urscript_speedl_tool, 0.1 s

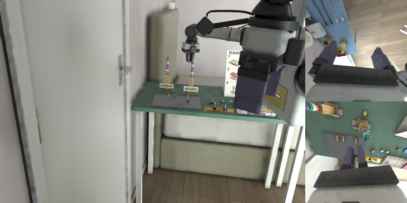R 230 369 1655, -2 99 11, 97 -1 23, 12. L 170 147 416, -6 100 -1, 57 4 82, 94. Camera 598, 1 36 93, 100 -2 0

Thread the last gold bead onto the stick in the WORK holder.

speedl(in_tool([0.080, 0.058, -0.020, 0.05, -0.23, -0.06]), a=5) # right
rq_move(255) # right
speedl(in_tool([0.000, 0.000, 0.000, 0.00, 0.00, 0.00]), a=5) # left
rq_move(0) # left
